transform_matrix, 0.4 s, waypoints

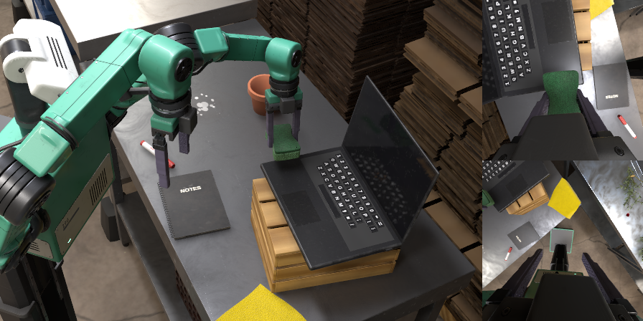R 332 8 486, 0 0 -100, 0 -100 0, 80. L 441 395 231, 10 -17 -98, -84 -54 1, 51. Camera 686 -724 1328, -21 67 -72, 95 32 3
right matrix: 1.000 -0.001 -0.001 0.332 -0.001 -1.000 -0.001 0.008 -0.001 0.001 -1.000 0.486; gripper: 0.080
left matrix: 0.528 -0.843 0.103 0.441 -0.825 -0.538 -0.173 0.395 0.202 0.006 -0.979 0.231; gripper: 0.051

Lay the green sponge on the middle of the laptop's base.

right matrix: 1.000 -0.001 0.000 0.332 -0.001 -1.000 0.001 0.007 0.000 -0.001 -1.000 0.486
left matrix: 0.560 -0.820 0.119 0.522 -0.801 -0.573 -0.172 0.335 0.209 0.001 -0.978 0.250; gripper: 0.049
